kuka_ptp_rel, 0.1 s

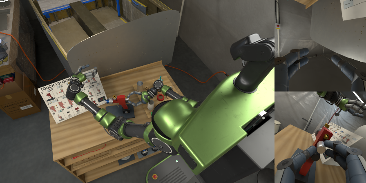R joints -16 12 80 68 -85 -26, 562 136 1049, 41 91 1, 74 -33 58, 18, tips 0 -18 145, 12 17 146, -12 18 146. L joints 23 38 70 67 -53 -154, 792 285 1248, 42 -90 -11, 91 42 -4, 51, tips 0 34 145, 12 -33 146, -12 -34 146. Torso joints 736. Base. Camera -84 457 2066, 52 -32 -79, -53 -85 -1

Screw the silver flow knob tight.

R: GRIP(18.7)
L: PTP_REL {A1 0.00, A2 0.02, A3 -0.05, A4 0.01, A5 0.01, A6 -0.03}
L: GRIP(50.5)
